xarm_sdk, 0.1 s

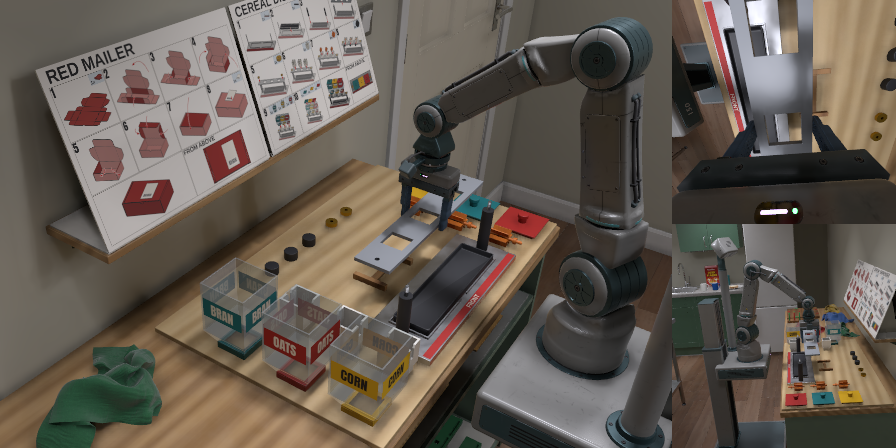R 432 -55 184, 1 0 -100, 100 2 1, 75. Base. Camera -115 1111 967, 46 -71 -54, -82 -57 4
arm.set_servo_cartesian([432.3, -54.9, 183.6, 179.5, -0.2, 91.0])
arm.set_gripper_position(583)
base.move(0.0, 0.0, 0.0)

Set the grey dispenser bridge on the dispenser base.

arm.set_servo_cartesian([422.0, -55.3, 181.5, 179.8, -0.2, 91.1])
arm.set_gripper_position(506)
base.move(-0.2, 0.0, 0.0)
